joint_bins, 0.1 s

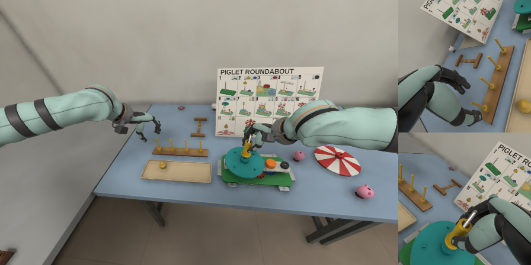R joints 110 67 -89 115 84 -51 90, 553 -62 131, -7 32 -94, 96 27 2, 14, tips 12 25 104, 20 51 105, 5 51 105. L joints 86 90 -66 111 104 -59 35, 566 276 129, 0 -1 -100, -89 45 0, 41, tips 12 -13 104, 20 -66 105, 6 -66 105. Torso joints 137. Base. Head 11 26. Camera 228 18 470, 73 17 -67, 18 -98 -5

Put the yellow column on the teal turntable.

126 127 128 128 125 129 129 2 128 128 128 128 128 128 128 128 128 128 128 128 128 128 128 128 130 128 128 128 128 128 128 128 128 128 128 128 128 128 128 128
